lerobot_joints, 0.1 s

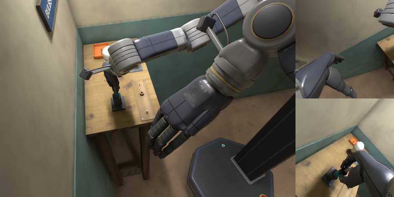R joints 36 47 -54 71 0 -106 93, 546 -372 113, 0 0 -100, 6 -100 0, 19, tips 14 28 124, 24 61 126, 6 63 125, -10 43 56, -22 42 51. L joints 6 82 -78 93 45 -98 79, 492 -50 274, 0 0 -100, -100 0 0, 96, tips 15 12 123, 21 -106 124, 4 -106 125, -13 -107 122, -28 -104 102. Torso joints 691. Base. Camera 628 101 619, -26 -57 -78, -91 42 0
{"right_j1.pos": 36.0, "right_j2.pos": 47.2, "right_j3.pos": -53.8, "right_j4.pos": 71.3, "right_j5.pos": -0.5, "right_j6.pos": -105.8, "right_j7.pos": 92.9, "right_grip.pos": 20, "right_thumb_x.pos": 13.6, "right_thumb_y.pos": 27.9, "right_thumb_z.pos": 124.1, "right_index_x.pos": 23.5, "right_index_y.pos": 61.0, "right_index_z.pos": 125.6, "right_middle_x.pos": 6.4, "right_middle_y.pos": 63.1, "right_middle_z.pos": 125.5, "right_ring_x.pos": -10.0, "right_ring_y.pos": 43.0, "right_ring_z.pos": 55.7, "right_little_x.pos": -21.9, "right_little_y.pos": 42.0, "right_little_z.pos": 50.9, "left_j1.pos": 5.6, "left_j2.pos": 81.7, "left_j3.pos": -77.7, "left_j4.pos": 93.2, "left_j5.pos": 44.8, "left_j6.pos": -97.6, "left_j7.pos": 79.0, "left_grip.pos": 100, "left_thumb_x.pos": 15.0, "left_thumb_y.pos": 12.0, "left_thumb_z.pos": 123.1, "left_index_x.pos": 21.1, "left_index_y.pos": -105.7, "left_index_z.pos": 124.2, "left_middle_x.pos": 4.0, "left_middle_y.pos": -106.2, "left_middle_z.pos": 125.3, "left_ring_x.pos": -12.5, "left_ring_y.pos": -106.9, "left_ring_z.pos": 121.5, "left_little_x.pos": -28.1, "left_little_y.pos": -104.4, "left_little_z.pos": 102.2, "t1.pos": 691.5, "forward.pos": 0.0, "left.pos": 0.0, "turn_left.pos": 0.0}

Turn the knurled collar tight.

{"right_j1.pos": 48.2, "right_j2.pos": 43.3, "right_j3.pos": -61.5, "right_j4.pos": 82.9, "right_j5.pos": 2.6, "right_j6.pos": -92.7, "right_j7.pos": 71.1, "right_grip.pos": 26, "right_thumb_x.pos": 13.6, "right_thumb_y.pos": 24.9, "right_thumb_z.pos": 124.1, "right_index_x.pos": 23.5, "right_index_y.pos": 65.0, "right_index_z.pos": 125.6, "right_middle_x.pos": 6.4, "right_middle_y.pos": 68.1, "right_middle_z.pos": 125.5, "right_ring_x.pos": -10.1, "right_ring_y.pos": 43.3, "right_ring_z.pos": 55.6, "right_little_x.pos": -21.5, "right_little_y.pos": 42.0, "right_little_z.pos": 50.8, "left_j1.pos": 5.6, "left_j2.pos": 81.6, "left_j3.pos": -77.7, "left_j4.pos": 93.2, "left_j5.pos": 44.8, "left_j6.pos": -97.6, "left_j7.pos": 79.0, "left_grip.pos": 100, "left_thumb_x.pos": 15.0, "left_thumb_y.pos": 12.0, "left_thumb_z.pos": 123.1, "left_index_x.pos": 21.1, "left_index_y.pos": -105.7, "left_index_z.pos": 124.2, "left_middle_x.pos": 4.0, "left_middle_y.pos": -106.2, "left_middle_z.pos": 125.3, "left_ring_x.pos": -12.5, "left_ring_y.pos": -106.9, "left_ring_z.pos": 121.5, "left_little_x.pos": -28.1, "left_little_y.pos": -104.4, "left_little_z.pos": 102.2, "t1.pos": 691.9, "forward.pos": 0.1, "left.pos": 0.1, "turn_left.pos": 0.0}
